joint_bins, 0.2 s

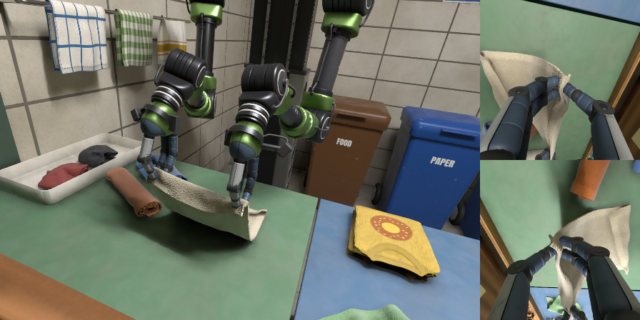R joints -22 11 112 -20 -77 -157, 574 -78 978, 16 -1 -99, -98 9 -16, 1, tips 0 -11 146, 12 8 147, -12 7 147. L joints -15 9 113 -13 -75 -166, 580 120 976, 16 1 -99, 99 3 16, 3, tips 0 12 146, 12 -9 147, -12 -8 147. Torso joints 656. Base. Camera 1011 264 1273, -86 -29 -43, -36 93 8

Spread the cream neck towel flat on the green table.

128 137 134 127 120 122 0 128 128 128 128 128 128 128 128 128 127 137 136 123 118 128 0 128 128 128 128 128 128 128 128 128 128 128 128 128
